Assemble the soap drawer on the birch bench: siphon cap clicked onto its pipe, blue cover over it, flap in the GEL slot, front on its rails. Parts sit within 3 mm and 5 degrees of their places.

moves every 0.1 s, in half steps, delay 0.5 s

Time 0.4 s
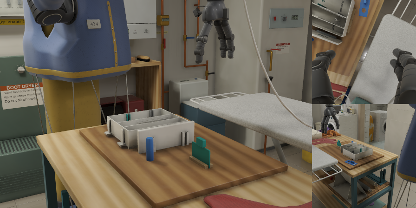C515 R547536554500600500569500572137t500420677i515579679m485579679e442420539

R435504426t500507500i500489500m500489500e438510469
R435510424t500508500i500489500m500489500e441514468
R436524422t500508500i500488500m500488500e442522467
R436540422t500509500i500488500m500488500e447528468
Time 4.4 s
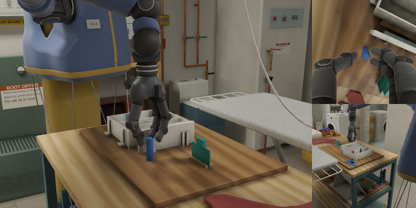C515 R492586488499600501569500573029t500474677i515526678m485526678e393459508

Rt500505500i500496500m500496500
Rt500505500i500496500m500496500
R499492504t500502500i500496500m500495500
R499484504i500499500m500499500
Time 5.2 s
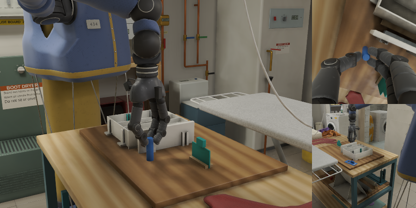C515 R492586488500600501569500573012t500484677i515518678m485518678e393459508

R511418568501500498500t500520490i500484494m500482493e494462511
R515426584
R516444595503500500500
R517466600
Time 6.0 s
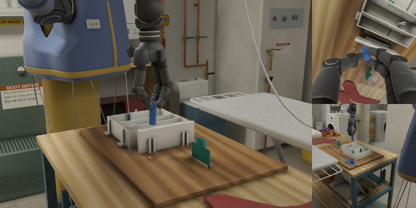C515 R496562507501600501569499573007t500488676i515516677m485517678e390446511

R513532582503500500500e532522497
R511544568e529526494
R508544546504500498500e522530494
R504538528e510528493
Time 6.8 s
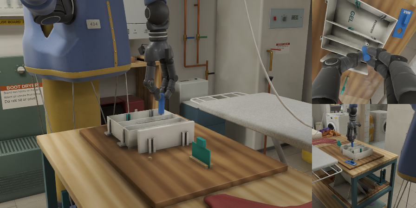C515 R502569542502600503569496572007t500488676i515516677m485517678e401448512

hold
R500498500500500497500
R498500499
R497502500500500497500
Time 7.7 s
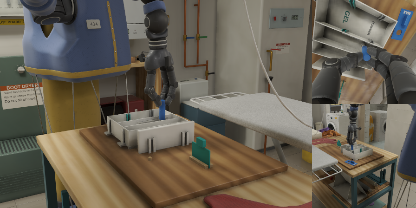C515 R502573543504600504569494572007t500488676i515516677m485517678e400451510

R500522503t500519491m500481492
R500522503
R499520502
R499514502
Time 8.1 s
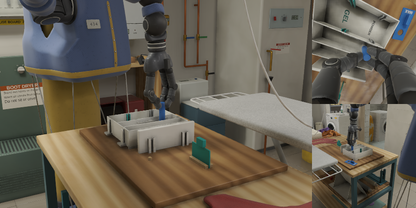C515 R502576543505600504569493573007t500488676i515516677m485517678e400453510

R500512503
R500512503e501504498
R498514503e501506498
R498518503
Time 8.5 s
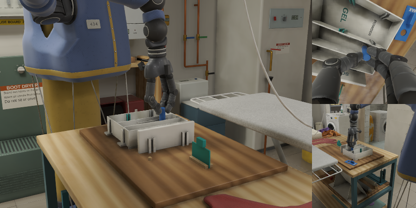C515 R502581543505600504569493573007t500487676i515516677m485517678e401456509

R500520503t500520490m500483493
R500524503
R500524503
hold
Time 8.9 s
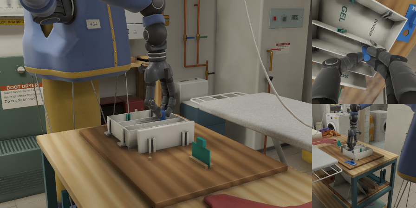C515 R502583543506600504569493572006t500488676i515516677m485517678e401457509

R500518503
R500512503
R500504503
R500498503
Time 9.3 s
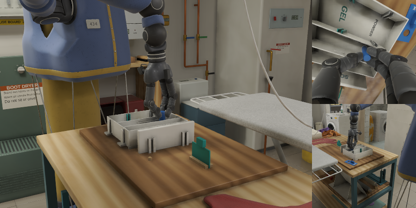C515 R502583543506600504569493573006t500488675i515515677m485517677e401457509

R500494503
R502492504
R502490504
R499490504
hold
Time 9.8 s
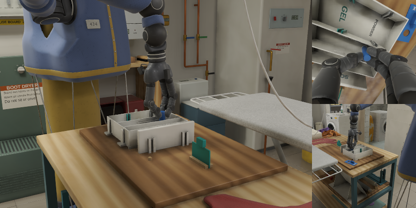C515 R502583543506600504568493573006t500488675i515516677m485517677e401457509

hold
hold
R500498503
R500500503t500515493i500488495m500487495
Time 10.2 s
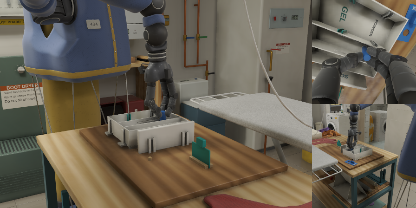C515 R502583543505600504569493573006t500488675i515516677m485517678e401457509

R500500503t500505498i500496499m500496499
R500500503t500499500i500501500m500501500
Rt500498500i500502500m500502500
Rt500497500i500503500m500503500
Rt500496500i500504500m500504500
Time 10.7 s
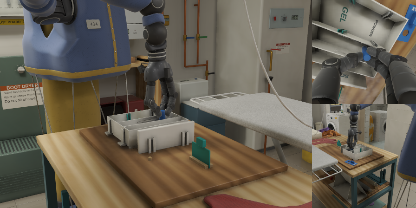C515 R502583543505600504569493573006t500488675i515516677m485517678e401457509

Rt500489500i500510500m500509500
Rt500490501i500511500m500510500
Rt500492501i500508500m500507500
Ri500501500m500499500
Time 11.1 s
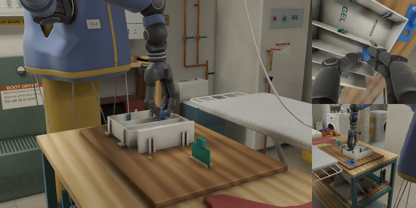C515 R502583543505600504569493573010t500486676i515517678m485519678e401457509

Rt500498500
hold
Rt500499500
hold
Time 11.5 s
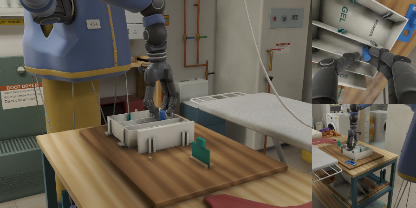C515 R502583543505600504569493573029t500476676i515526678m485528678e401457509

hold
R499490502
R499480502
R501464506
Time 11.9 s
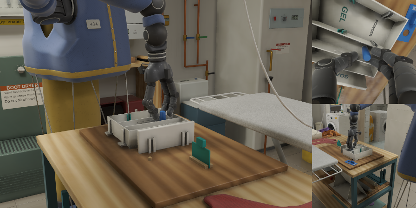C515 R502583543505600504569493573030t500473676i515526678m485526678e401457509

R502456511t500504500i500497500m500496500e494476505
R504462525500502500500t500505500i500496500
R508476543499504502500m500495500
R511488566499506504500i500496500
R516496585499506504500t500504498m500497499e558492513
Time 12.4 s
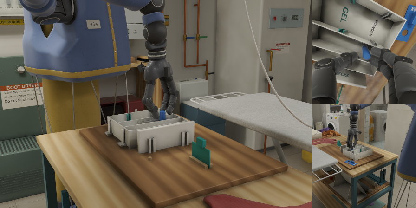C515 R502580543505600504569493572030t500473676i515526678m485525678e400455509

R517500598498506503500t500501500m500499500e570494517
R517500603498508503500t500504499i500498499m500497499e577498521
R517510608499508504500t500507498i500496498m500495498e583504523
R517524603499508504500t500498501i500501501m500501501e585512524
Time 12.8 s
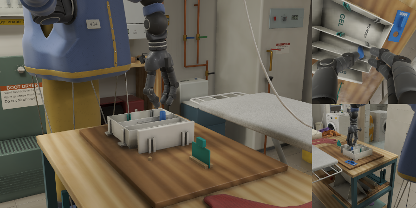C515 R503574551505600503571494571021t500478676i515522678m485521678e405451511

R514538591499506502500t500497501i500501501m500502501e580524523
R512548574499506502500t500495502
R507548550
R504542531502502501500
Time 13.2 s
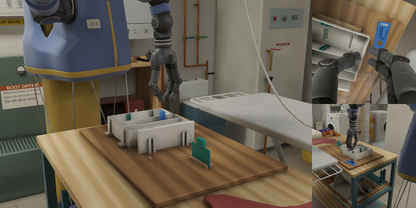C515 R507575572502600501575498567014t500482675i515519677m485518677e422449516

R501528516
R500514507
hold
hold
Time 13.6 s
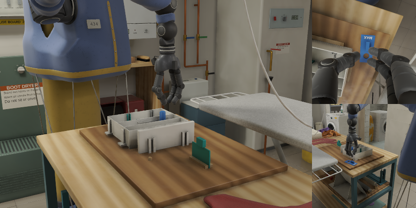C515 R510585587500600500577500563019t500479676i515520678m485520678e437455520

hold
R502504501498500499500
R503510502
R502518504
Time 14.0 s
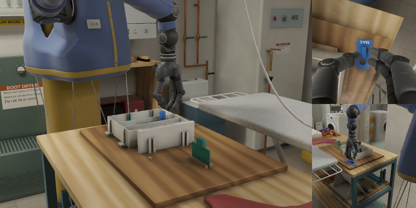C515 R510589589500600501577500563019t500479677i515520678m485520678e440459520

R500524503
R500524503e507514500
R500520503t500504500i500496500m500496500e508510503
R499512502t500505500e503512500
R499506502t500505500i500496500m500495500
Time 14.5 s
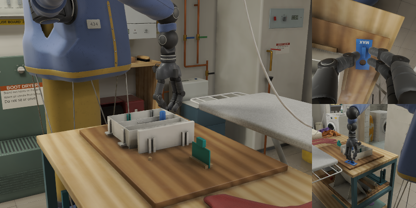C515 R510592589500600500577500563019t500479677i515520678m485520678e441460520

R502502501498500499500t500505500i500495500m500495500
R500500503t500505500m500495500
Rt500501500i500499500m500499500
Rt500509496i500495497m500494497
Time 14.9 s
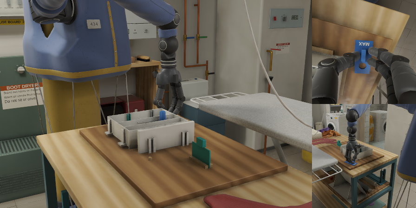C515 R510596589500600500577500563016t500480677i515519678m485518678e442462521

Rt500517491i500488494m500488494
Rt500522489i500484493m500483493
R499498502m500484493
R499500502i500484493m500483493
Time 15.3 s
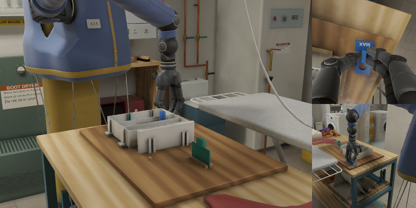C515 R510597589501600500577500563009t500484678i515516679m485515679e442463520

hold
hold
R500492503
R500484503
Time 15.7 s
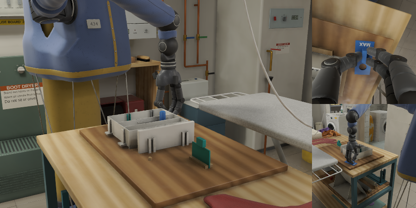C515 R510597589501600500577500563006t500486676i515515677m485514678e442463520

R500466500499498502500
R496448495499494502500
R494428485502486501500
R490418470502474501500e448444493
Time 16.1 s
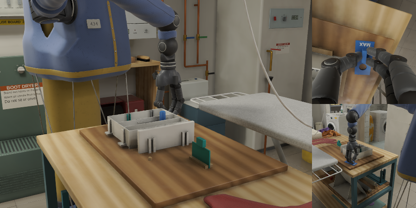C515 R510597589501600500577500563006t500486676i515515677m485514678e442463520

R483416450502460504500e434438491
R478424433502446504500e427446490
R476440419504436505500e422460487
R473460412504430505500e428474486
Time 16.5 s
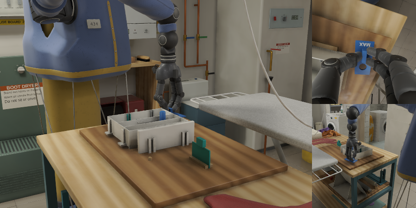C515 R510587587500600500574500567006t500486676i515515677m485514678e438457520

R473480412505428504500e440486487
R475490414505428504500e448490489
R473498412505430504500e456494492
R474498415505432504500e462494494
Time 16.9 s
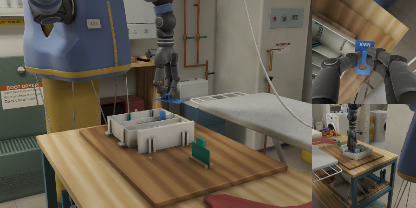C515 R505571573498600502544500590006t500486676i515515677m485514678e423444518

R477498425506438502500e466494495
R480500440506448502500
R487510458502464501500
R492518477500478500500
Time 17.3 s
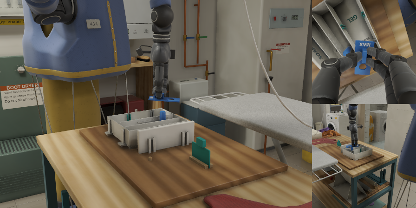C515 R499569554493600504494495600006t500486676i515515677m485514678e411442516

R497518490500490500500
R498510499500496500500
R499504502
hold
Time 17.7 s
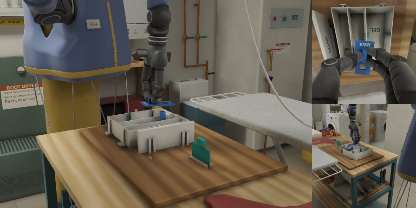C515 R495570540490599506458491590006t500486676i515515677m485514678e405441515

hold
R500500503500498500500
R500504503502496501500
R500508503
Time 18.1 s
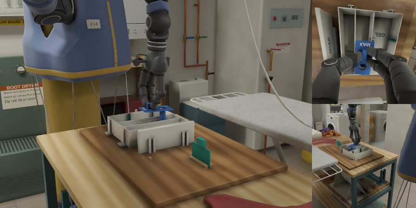C515 R494574538490599506453490588006t500486676i515515677m485514678e405442514

R500512503
R499514504
R499516504
R500514503
R499514502
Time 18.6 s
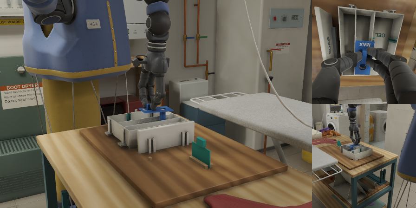C515 R494574538489599506452489587006t500486676i515515677m485514678e406443514

R499510502
R499508504
R500504503
R500504503498500499500
